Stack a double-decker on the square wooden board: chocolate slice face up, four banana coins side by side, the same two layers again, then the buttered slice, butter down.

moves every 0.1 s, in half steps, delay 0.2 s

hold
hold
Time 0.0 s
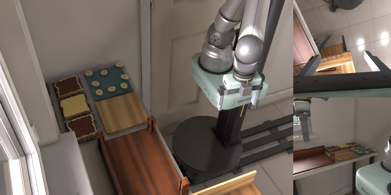C546 R573712446502600498598498519110e594622529

Re486496503
hold
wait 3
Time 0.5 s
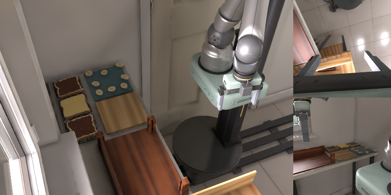C546 R573712446502600498598498519110e592622529

hold
B496500500
B485500500
B470500500
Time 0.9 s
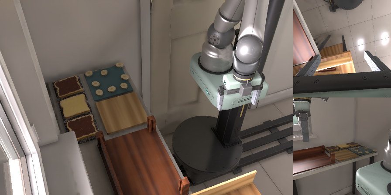C546 R573712446502600498598498519110e592622529

B460500500
B460500499
B472500499
B489500500
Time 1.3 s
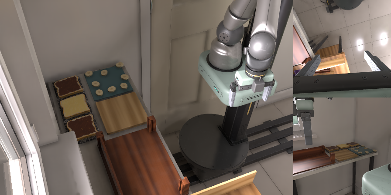C546 R584712450502600498598498519110e603622533

hold
hold
hold
hold
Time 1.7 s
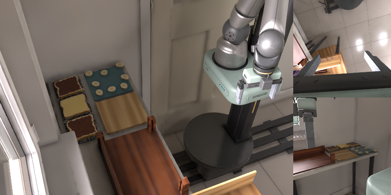C546 R590712452502600498598498519110e610622536

hold
R496500498
R480502493498500504500
R457506487499498510500
R426512479499496518500e502510468
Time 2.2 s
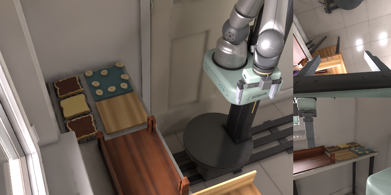C546 R590712452502600498598498519110e610622535

R402516472497496522500e491510460
R386516469495494522500e489512455
R382516471498494524500e495518448
R380518478498494524500e497522446
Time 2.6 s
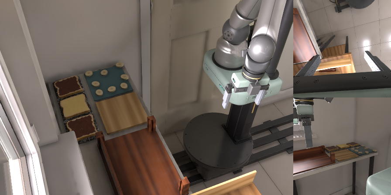C546 R575714448491599497597510521110e610624529

R379520484499494522500
R375520492499494520500
R376520498501494518500
R378520508501494514500
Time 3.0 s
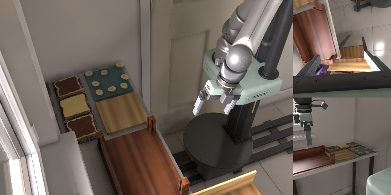C546 R548718442474596495593526525110e608628517

R380522512501494512500
R381524522501494510500
R383524525501494508500
R384526533500496506500
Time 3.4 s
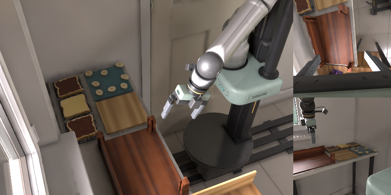C546 R521723443464593494589536530110e600633506

R388528539500496504500
R393530543498496502500
R395534549498496500500
R399538555496498498500
